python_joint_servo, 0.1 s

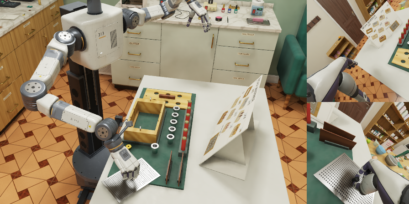R joints 68 61 -80 80 62 -46 31, 647 -414 889, -1 0 -100, 100 -5 -1, 2, tips 15 34 124, 16 59 125, 7 43 71, -10 40 63, -21 39 57. L joints -3 82 43 122 87 -96 26, 403 425 1193, 0 0 -100, -100 0 0, 96, tips 15 12 123, 21 -106 124, 4 -106 125, -13 -107 122, -28 -104 102. Torso joints 718. Base. Camera 1189 -981 1810, -50 64 -58, 78 62 2
right.servo_j([1.184, 1.057, -1.403, 1.403, 1.091, -0.796, 0.550])
right.gripper.move(0.002)
right.move_thumb(0.015, 0.034, 0.124)
right.move_index(0.016, 0.059, 0.125)
right.move_middle(0.007, 0.043, 0.071)
right.move_ring(-0.010, 0.040, 0.063)
right.move_little(-0.021, 0.039, 0.057)
left.servo_j([-0.044, 1.436, 0.753, 2.125, 1.513, -1.675, 0.461])
left.gripper.move(0.096)
left.move_thumb(0.015, 0.012, 0.123)
left.move_index(0.021, -0.106, 0.124)
left.move_middle(0.004, -0.106, 0.125)
left.move_ring(-0.013, -0.107, 0.122)
left.move_little(-0.028, -0.104, 0.102)
torso.move(0.718)
base.move(0.000, 0.000, 0.000)

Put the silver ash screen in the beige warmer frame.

right.servo_j([1.244, 1.078, -1.426, 1.435, 1.127, -0.829, 0.532])
right.gripper.move(0.000)
right.move_thumb(0.016, 0.048, 0.119)
right.move_index(0.018, 0.045, 0.121)
right.move_middle(0.007, 0.043, 0.069)
right.move_ring(-0.010, 0.040, 0.061)
right.move_little(-0.020, 0.039, 0.055)
left.servo_j([-0.043, 1.432, 0.755, 2.126, 1.512, -1.678, 0.460])
